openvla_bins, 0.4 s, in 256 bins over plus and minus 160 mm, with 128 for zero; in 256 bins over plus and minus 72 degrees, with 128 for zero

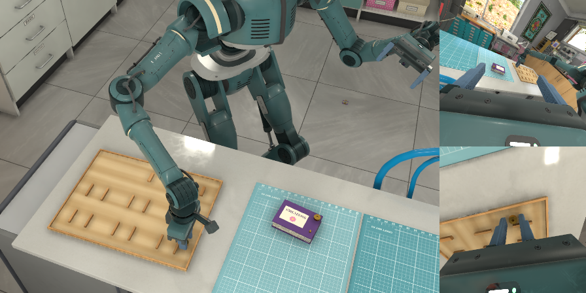R -90 249 1274, -1 67 74, -33 70 -64, 26. L 502 -215 1350, -65 60 -46, -73 -67 17, 110. Base. Camera 1136, 0 -67 -74

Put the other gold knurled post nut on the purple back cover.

128 130 130 128 128 128 60 128 128 128 128 128 128 255 128 128 128
